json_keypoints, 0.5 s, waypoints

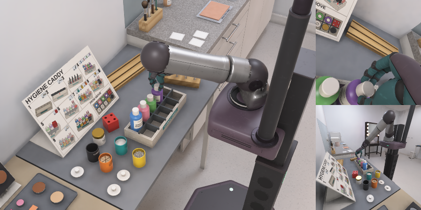R 486 -91 139, 0 0 -100, 93 -38 0, 21, tips 15 27 124, 24 63 126, 6 63 125, -10 43 56, -22 42 51. Base. Camera -170 1067 1357, 35 -61 -71, -87 -49 0
{"arm": {"points": [485.9, -91.4, 259.1, 467.5, -83.7, 139.0, 505.2, -99.1, 139.2], "thumb": [14.9, 27.3, 124.1], "index": [23.9, 63.1, 125.5], "middle": [6.1, 63.0, 125.1], "ring": [-10.3, 43.3, 55.6], "little": [-21.9, 41.7, 50.8]}, "base": [0.0, 0.0, 0.000]}

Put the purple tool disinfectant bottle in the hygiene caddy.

{"arm": {"points": [485.8, -90.5, 274.6, 460.6, -80.1, 154.5, 511.9, -101.1, 154.7], "thumb": [14.8, 19.9, 124.1], "index": [24.2, 72.4, 125.5], "middle": [6.1, 71.3, 125.0], "ring": [-10.5, 43.0, 56.5], "little": [-21.3, 41.2, 51.7]}, "base": [-0.1, -0.1, 0.000]}
